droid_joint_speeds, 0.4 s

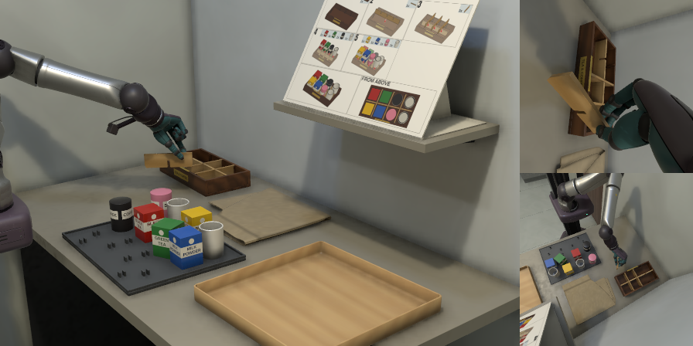R joints -60 60 -77 103 -68 -52 55, 630 104 126, 43 -31 -85, 59 81 0, 1, tips 15 38 124, 24 54 126, 6 53 125, -9 40 61, -20 38 54. Torso joints 629. Base. Camera -342 -1607 717, 56 77 -32, 81 -59 -2

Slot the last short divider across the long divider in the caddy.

[0.32, 0.22, 0.22, -0.81, -0.08, -0.07, 0.13, 1.00, 0.000, 0.000, 0.000, 0.000, 0.000, 0.000, 0.000, 0.000, 0.000, 0.000, 0.000, 0.000, 0.000, 0.000, 0.000, 0.001, 0.000, 0.000, 0.000]
